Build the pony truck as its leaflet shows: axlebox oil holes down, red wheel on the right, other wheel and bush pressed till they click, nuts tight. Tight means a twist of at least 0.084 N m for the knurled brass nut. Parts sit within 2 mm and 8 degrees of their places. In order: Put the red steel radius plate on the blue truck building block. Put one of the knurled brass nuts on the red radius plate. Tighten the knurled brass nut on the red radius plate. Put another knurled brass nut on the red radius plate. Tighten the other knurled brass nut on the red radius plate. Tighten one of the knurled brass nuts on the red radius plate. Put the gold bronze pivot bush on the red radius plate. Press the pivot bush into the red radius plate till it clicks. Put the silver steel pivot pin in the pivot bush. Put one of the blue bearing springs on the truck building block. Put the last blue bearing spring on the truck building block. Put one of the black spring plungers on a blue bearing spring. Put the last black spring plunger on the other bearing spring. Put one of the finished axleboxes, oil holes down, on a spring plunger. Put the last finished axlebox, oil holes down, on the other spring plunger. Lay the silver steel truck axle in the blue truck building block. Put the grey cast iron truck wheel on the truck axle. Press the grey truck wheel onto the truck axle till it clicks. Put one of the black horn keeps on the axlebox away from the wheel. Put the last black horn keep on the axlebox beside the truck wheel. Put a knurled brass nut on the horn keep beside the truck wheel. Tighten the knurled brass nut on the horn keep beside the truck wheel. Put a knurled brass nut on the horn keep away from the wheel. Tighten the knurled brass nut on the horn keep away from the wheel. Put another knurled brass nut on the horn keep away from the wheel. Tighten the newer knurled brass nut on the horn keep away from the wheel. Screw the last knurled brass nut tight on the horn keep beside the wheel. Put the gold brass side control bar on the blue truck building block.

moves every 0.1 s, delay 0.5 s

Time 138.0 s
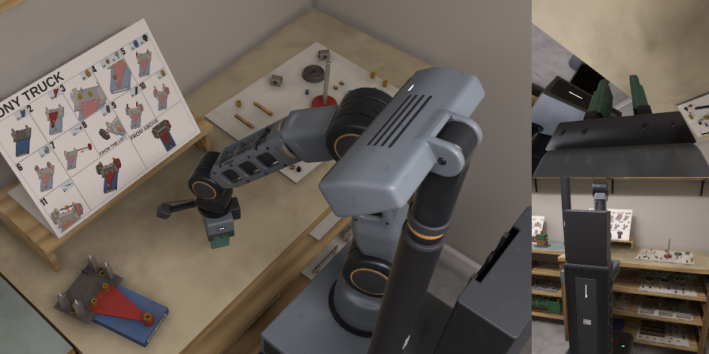C549 R478765441500600501471499596030e539662414

R541492554500490499500
R541493555500491499500
R541494554501491499500
R540494554501490499500
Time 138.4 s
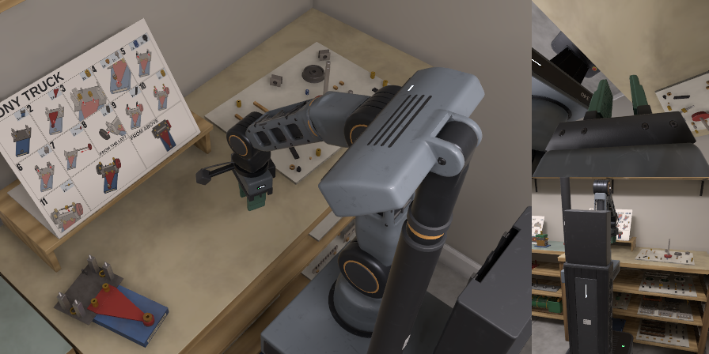C549 R496760462500600500457499590030e546661415

R539495555502490499500
R539497556502490498500
R539498556502490498500
R539499557503490498500
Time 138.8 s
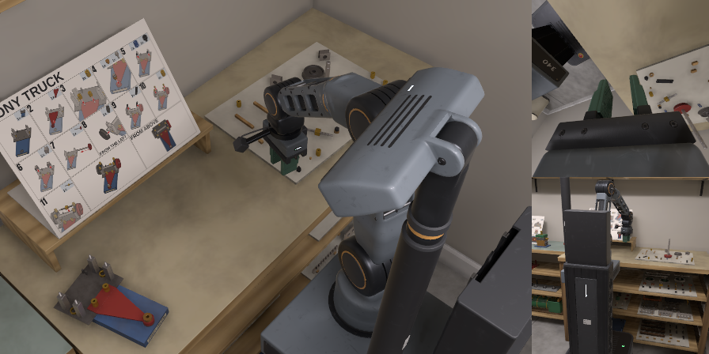C549 R514757484500600500445500583030e546661420

R538500558504490498500
R537502558504490497500
R536505558504490497500
R535508559505490497500
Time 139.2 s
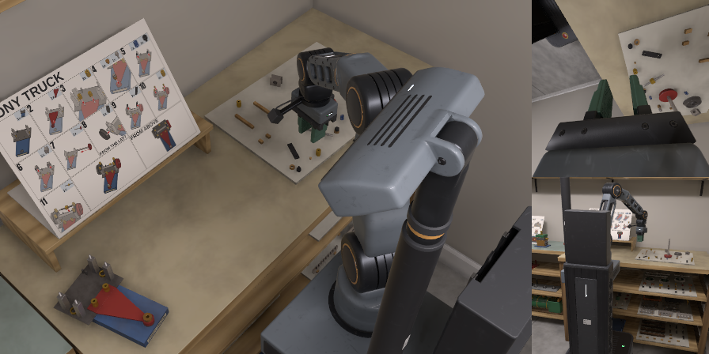C549 R530754507501600501433499575030e547664433

R533511559505490496500
R530515559506491496500
R525522557506491496500
R519529554505492496500
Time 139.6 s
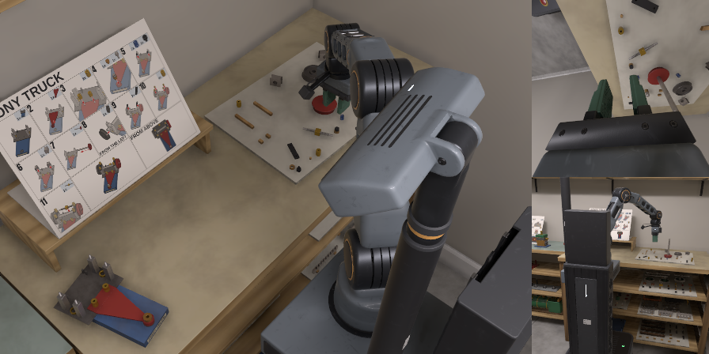C549 R546754530503600505423499564030e550672449

R509535545504495497500
R501538535503497498500
R495534523
R491529513
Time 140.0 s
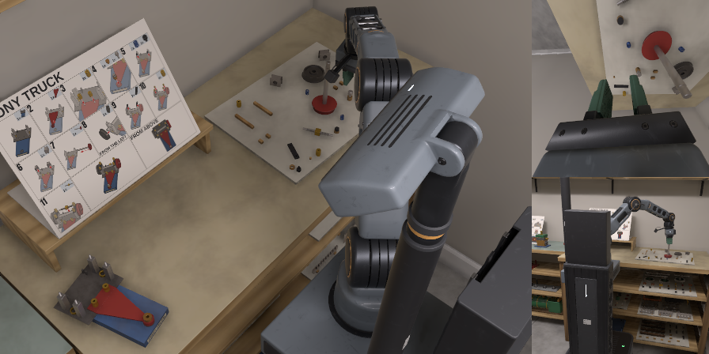C549 R559757551506599511416499554030e554686466

R492520506
R494512503
R497505502
hold
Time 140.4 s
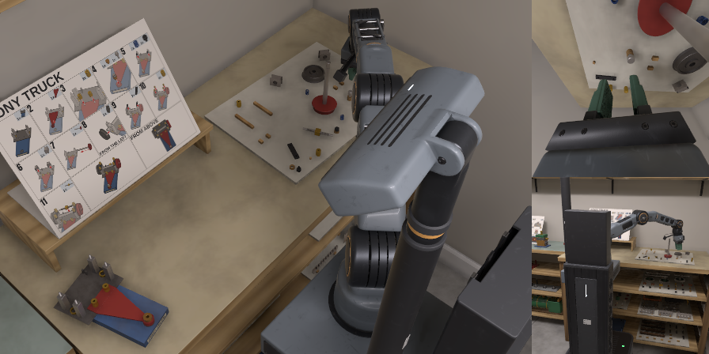C549 R565771572509598517411500545030e556708480

hold
hold
hold
R500503500
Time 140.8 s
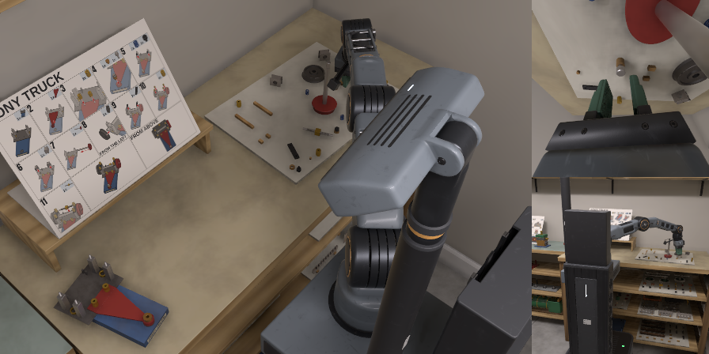C549 R563780576509598518411500545030e555717484

R499505499
R499509499
R499509499
R500509499
R500505500
hold
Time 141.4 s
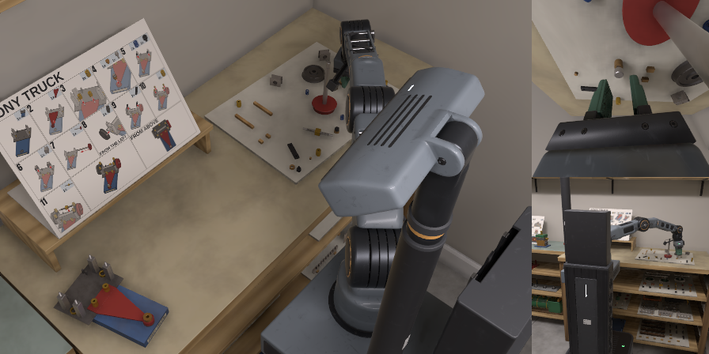C549 R562781576509598518411500545030e554717484

hold
R500500500500500500496
hold
hold
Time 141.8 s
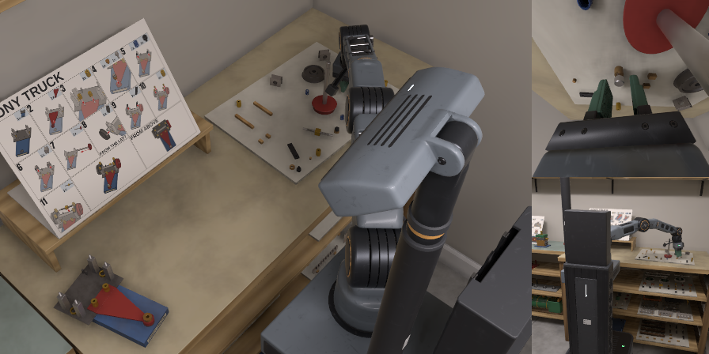C549 R562785576509598518411500545030e554718484

hold
R500500500500500500496
hold
R500500500500500500496
hold
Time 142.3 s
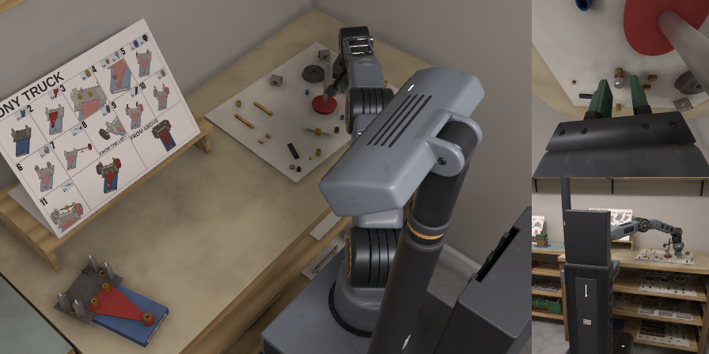C549 R562785576509598518411500545027e554718484

R500499500500500500496
hold
R500500500500500500496
hold
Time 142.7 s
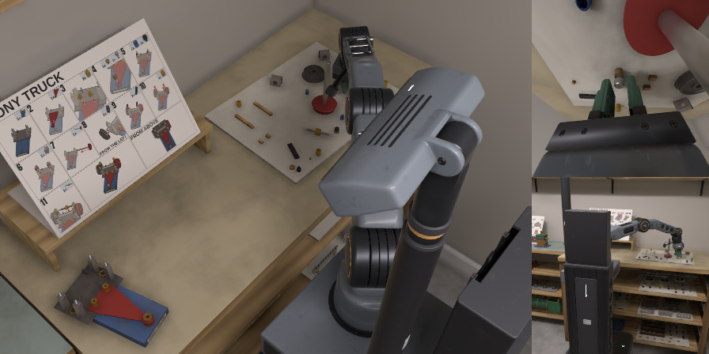C549 R562785576509598518411500545018e554719484

R500500500500500500496
hold
hold
R500497500
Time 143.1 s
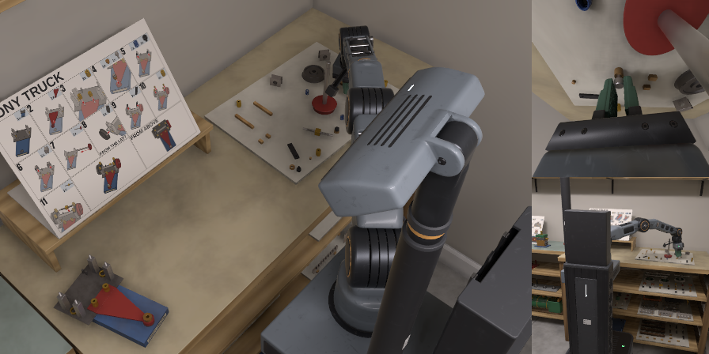C549 R562785576509598518411500545014e554718484

R500494500
R500488499
R500483496
R501479488
R501477480
R502476470498501500500
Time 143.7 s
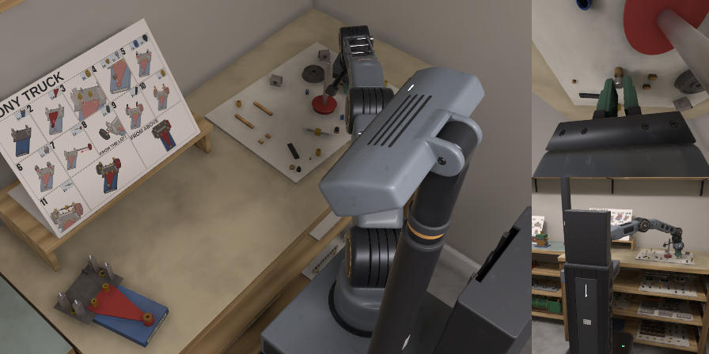C549 R562785576509598518411500545013e554718484

R501476460497502501500
R498474451496503502500
R494471445495504503500
R489471442494505503500
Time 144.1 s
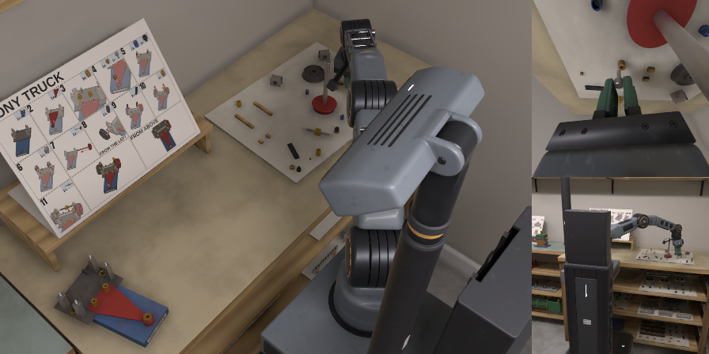C549 R562777573509598518411500545013e554712482

R484472441494505503500
R478473442495505503500
R473475443495505503500
R469478444495505502500
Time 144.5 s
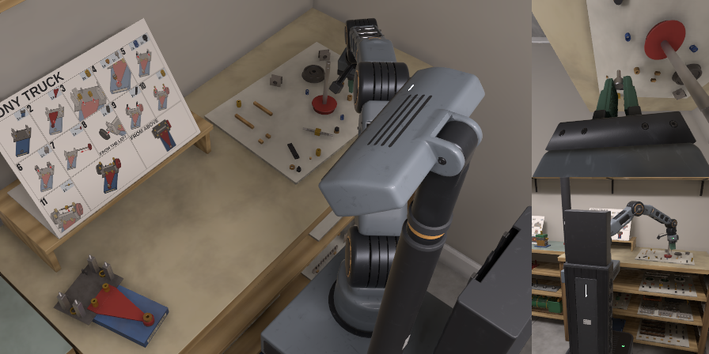C549 R562767555508599515412500548013e554691470

R465480446495505502500
R461483447496505502500
R458485449497505502500
R455488451498505502500
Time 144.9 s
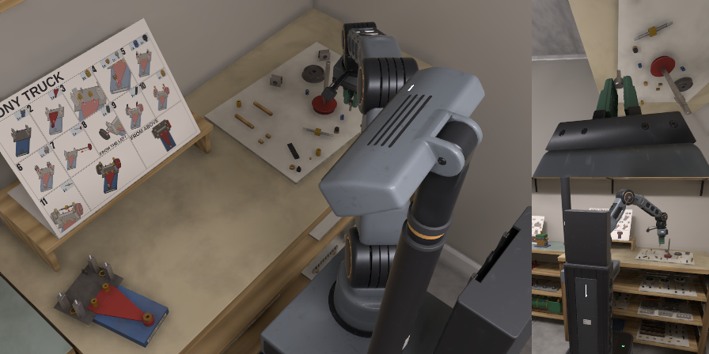C549 R554755531505600508416499554013e553673452

R453490452498505502500
R452493453498505501500
R451495454499505501500
R450498454499505501500
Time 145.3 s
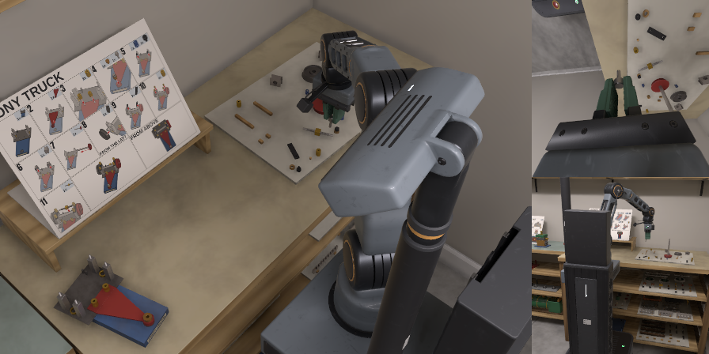C549 R539747508502600503420500560013e549664432

R450499455500505500500
R449502455500505499500
R449504455500505499500
R450506455501505499500
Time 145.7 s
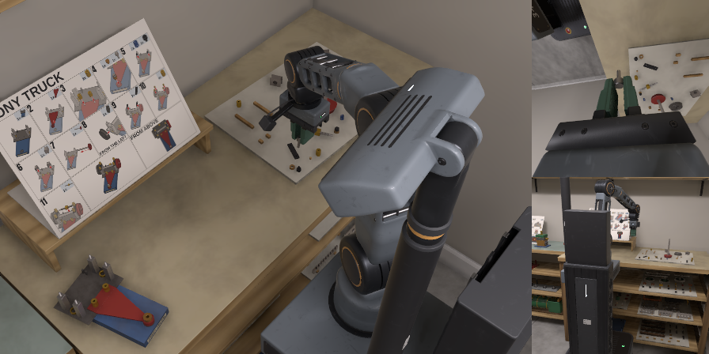C549 R519744489501600502425500566013e549661417

R451508455502505499500
R452511454502505498500
R452512453502505498500
R454514452502505497500
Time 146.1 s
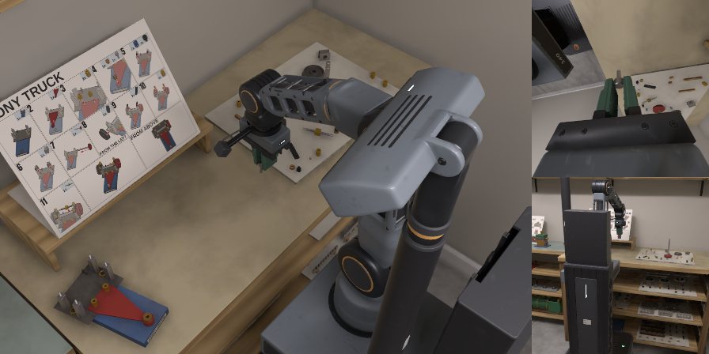C549 R499744470502600502430500571013e550660411

R456517451502505497500
R459520450503505497500
R461522449503505496500
R464524448502504496500
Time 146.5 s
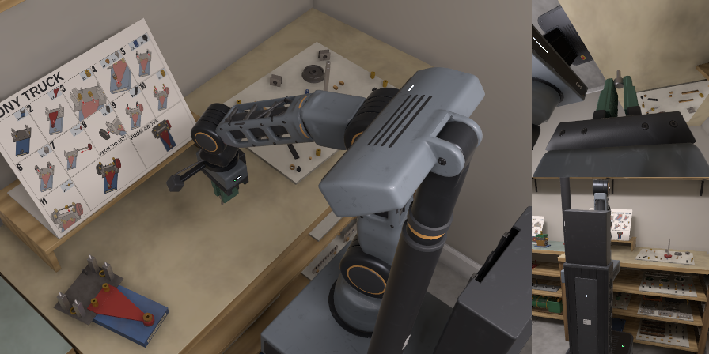C549 R479748451506600506435499576013e545661413

R467527450502504497500
R471528454
R475528460500501499500
R481526471
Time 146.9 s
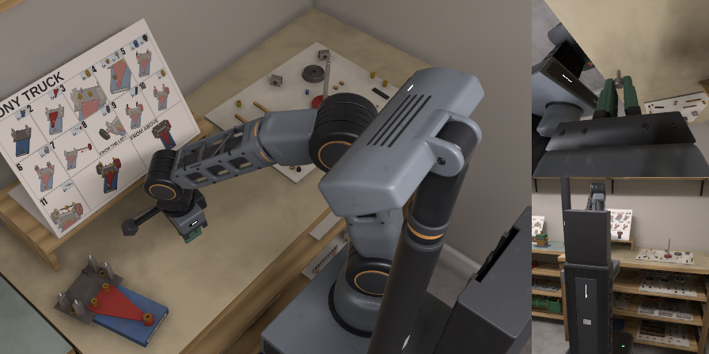C549 R461755431511599510441499581013e530663413

R486523481
R491517490
R495512496
R498506499
